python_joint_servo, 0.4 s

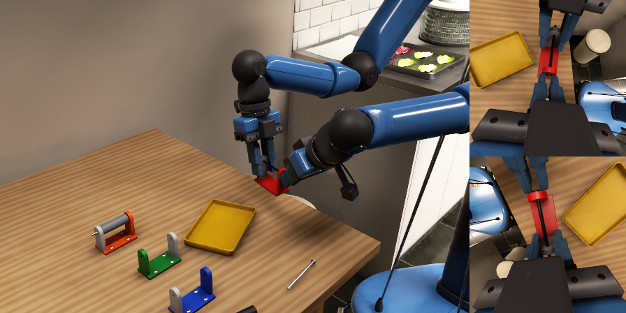R joints 12 32 77 16 -109 -89, 611 -265 101, 3 26 -97, 99 -14 0, 24. L joints -24 49 39 40 -79 -79, 623 -176 118, -9 -64 -76, -99 14 0, 9. Torso joints 728. Camera 1277 388 649, -58 -65 -49, -75 66 0
right.servo_j([0.201, 0.551, 1.338, 0.274, -1.897, -1.548])
right.gripper.move(0.024)
left.servo_j([-0.415, 0.858, 0.688, 0.692, -1.374, -1.382])
left.gripper.move(0.009)
torso.move(0.728)

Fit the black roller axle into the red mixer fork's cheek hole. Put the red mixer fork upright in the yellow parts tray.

right.servo_j([0.198, 0.550, 1.340, 0.276, -1.897, -1.546])
right.gripper.move(0.000)
left.servo_j([-0.417, 0.858, 0.687, 0.697, -1.372, -1.380])
left.gripper.move(0.020)
